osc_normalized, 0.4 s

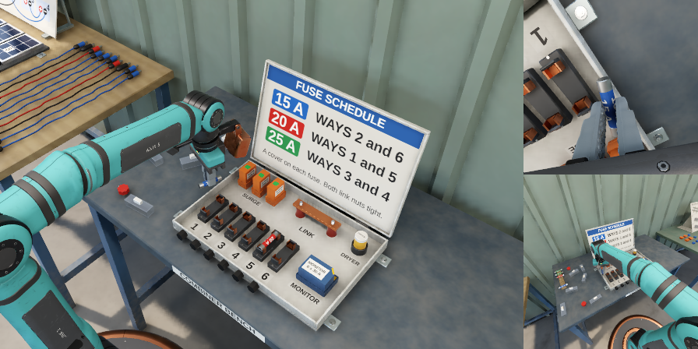R 524 -122 71, 0 1 -100, 62 78 1, 12. Camera -330 -598 1032, 67 26 -70, 35 -94 -1

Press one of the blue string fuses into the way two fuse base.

[-0.251, -0.297, -0.042, -0.003, 0.003, 0.341, 0.99]
